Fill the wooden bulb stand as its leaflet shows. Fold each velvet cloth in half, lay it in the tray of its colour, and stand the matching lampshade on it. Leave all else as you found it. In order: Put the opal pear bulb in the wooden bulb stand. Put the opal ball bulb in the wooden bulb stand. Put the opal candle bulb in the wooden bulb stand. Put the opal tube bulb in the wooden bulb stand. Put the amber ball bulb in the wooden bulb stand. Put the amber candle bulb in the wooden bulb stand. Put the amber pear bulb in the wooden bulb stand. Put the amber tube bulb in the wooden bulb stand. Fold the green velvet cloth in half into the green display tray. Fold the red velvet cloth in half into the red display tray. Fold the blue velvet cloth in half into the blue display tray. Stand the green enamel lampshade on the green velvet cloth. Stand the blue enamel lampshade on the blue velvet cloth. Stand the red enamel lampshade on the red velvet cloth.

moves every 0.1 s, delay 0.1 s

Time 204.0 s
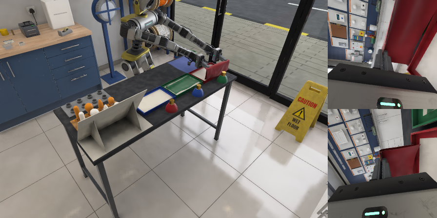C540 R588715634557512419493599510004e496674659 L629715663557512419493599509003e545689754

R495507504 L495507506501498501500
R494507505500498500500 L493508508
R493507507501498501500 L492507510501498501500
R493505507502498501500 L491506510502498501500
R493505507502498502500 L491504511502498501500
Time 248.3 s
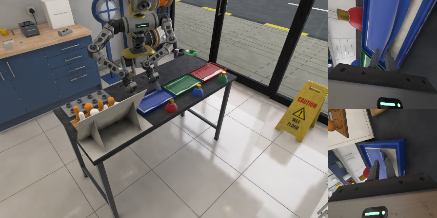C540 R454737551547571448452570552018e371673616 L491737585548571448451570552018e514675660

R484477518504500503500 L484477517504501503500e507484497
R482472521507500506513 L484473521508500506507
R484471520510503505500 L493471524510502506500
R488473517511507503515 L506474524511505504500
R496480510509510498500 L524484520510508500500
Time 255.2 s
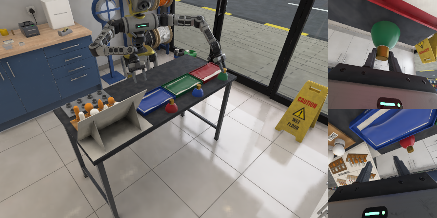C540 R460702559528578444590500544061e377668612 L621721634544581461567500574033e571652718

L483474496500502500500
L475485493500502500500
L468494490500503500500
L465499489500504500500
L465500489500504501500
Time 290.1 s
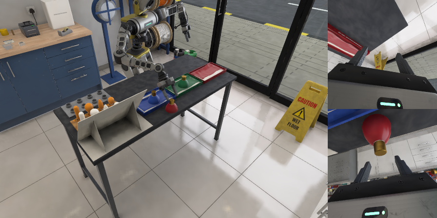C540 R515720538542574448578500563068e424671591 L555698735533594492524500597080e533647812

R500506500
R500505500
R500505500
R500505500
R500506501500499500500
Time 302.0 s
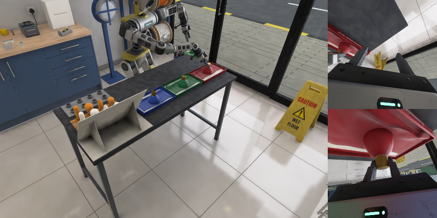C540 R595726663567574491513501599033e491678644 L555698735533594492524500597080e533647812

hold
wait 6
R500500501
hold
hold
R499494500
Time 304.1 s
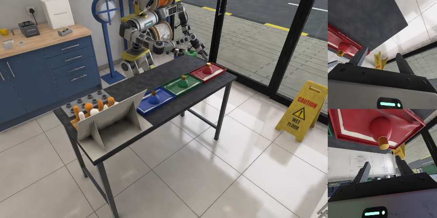C540 R587707661566574489516500599071e488672631 L555698735533594491524500597080e533647812

R472496493501504502500
R472496493501504502500
R472497493500503502504
R472497493500503502500
R472497493501503502500
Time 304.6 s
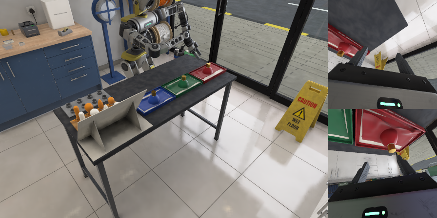C540 R571704657563576486522500598077e481674620 L555698735533594491524501597080e533647812

R472496493501504502500
R473496493500504502503
R473496493500503502500
R472497493501503502500
R472496493501504502500
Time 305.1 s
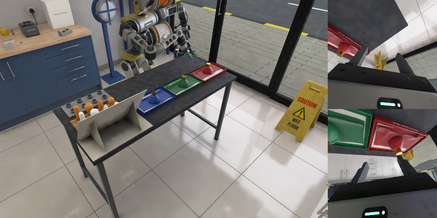C540 R555701653560578483528500596081e473674612 L555698735533594491524501597080e533647812

R472496493500504502504
R472496493500503502500
R472496493501503502500
R472496493501503502500
R473496493500503502504
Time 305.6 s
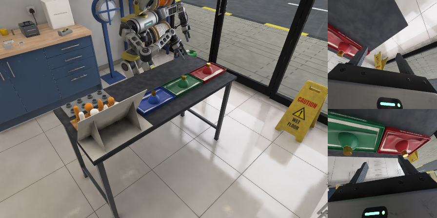C540 R540699649556580480534499594085e465674605 L555698735533594491524500597080e533647812

R473496493500503502500
R473496493500503502500
R476496494500503501500e487491490
R480497495501503501500e489486490
R485497496e491490493
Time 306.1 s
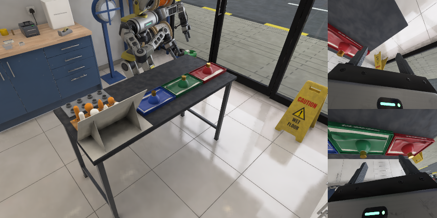C540 R525697645553581477539500592089e458673600 L555698735533594491524500597080e533647812

R489498498500501501500
R494499499
hold
hold
hold
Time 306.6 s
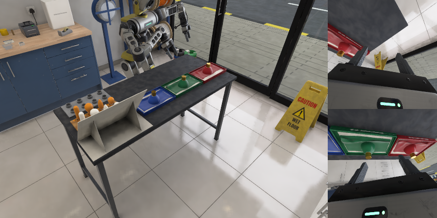C540 R520696644552582476541500591089e455670598 L555698735533594491524500597080e533647812

hold
hold
hold
hold
hold
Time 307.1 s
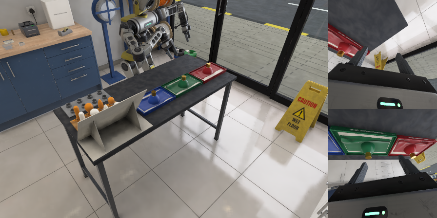C540 R520696644552582476541500591089e455670598 L555698735533594492524500597080e533647812

hold
hold
hold
hold
hold
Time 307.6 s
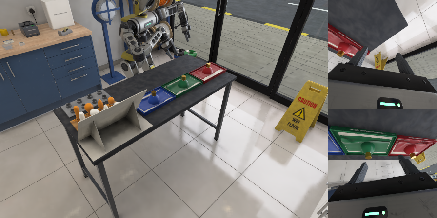C540 R520696644552582476541500591089e455670598 L555698735533594492524500597080e533647812

done
